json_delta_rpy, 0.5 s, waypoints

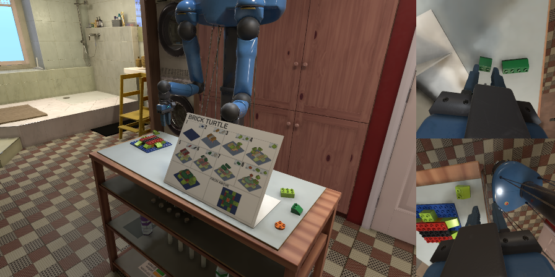R 300 -199 71, 0 1 -100, -100 -6 0, 30. L 450 385 57, 1 0 -100, -87 49 -1, 30. Base. Camera 1271 968 554, -71 -60 -36, -65 76 0

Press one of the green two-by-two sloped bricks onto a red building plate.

{"right": {"position": {"x": 0.0, "y": 0.1, "z": -0.4}, "rotation": {"roll": 0.0, "pitch": 0.1, "yaw": 0.0}}, "left": {"position": {"x": 2.2, "y": -1.1, "z": -9.3}}, "base": {"forward": 0.0, "left": 0.1, "turn_left": 0.0}}
